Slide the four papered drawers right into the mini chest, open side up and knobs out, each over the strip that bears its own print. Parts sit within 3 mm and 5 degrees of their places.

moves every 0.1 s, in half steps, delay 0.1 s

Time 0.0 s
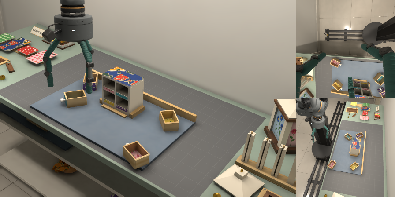C534 R458644478503598479401500487128e410535490

hold
B501500503
B504500511
B508500521
B512500532
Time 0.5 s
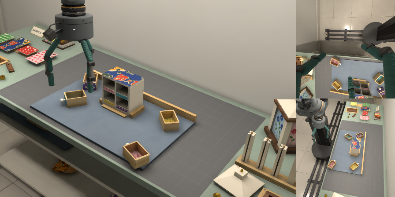C534 R459644479503598479401500485128e410535490

B516500543
B520499552
B523498560
B526497567
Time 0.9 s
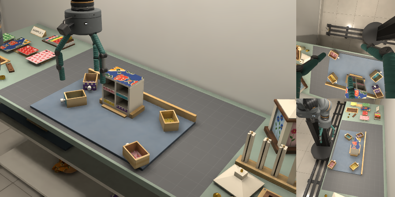C534 R466644494506598480405500469128e416535497

B528496572
B530494577
B530491579
B531489581
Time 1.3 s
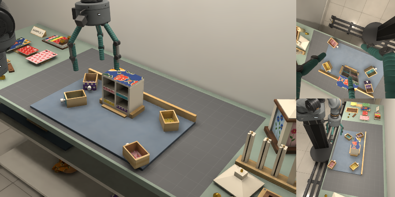C534 R471644511510598481413500451128e421535503

B530488580
B529486579
B526486575
B523485570
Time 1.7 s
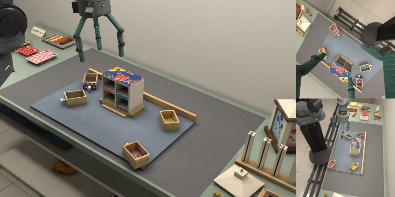C534 R471644529514598484427500432128e424535510

B520485564
B517487557
B514488548
B510490539
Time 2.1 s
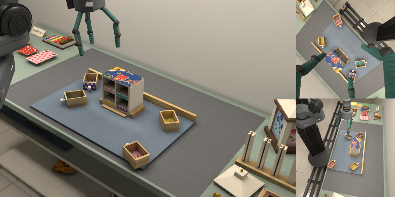C534 R466644541517598487440500420128e424535515

B507492529
B505495518
hold
hold
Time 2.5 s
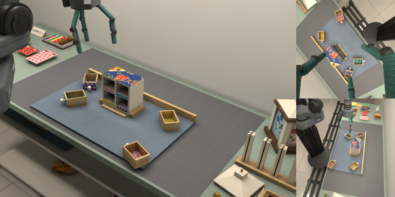C534 R463644546518598489447500415128e423535516

hold
hold
hold
hold
